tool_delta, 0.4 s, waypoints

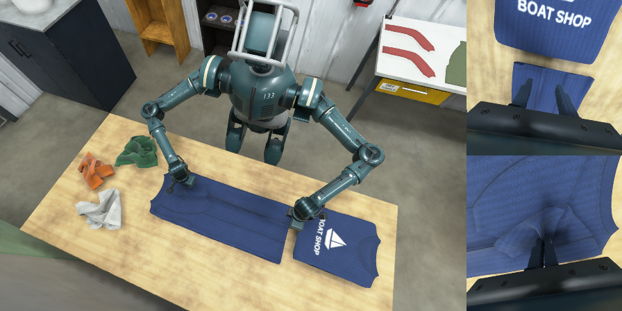R -258 1093 409, 1 100 2, -94 0 35, 4. L 230 1004 213, 0 100 0, -36 0 -93, 45. Base. Camera 1936, -2 88 47, 100 3 0

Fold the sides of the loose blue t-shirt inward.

R520499473499492500501 B500500500
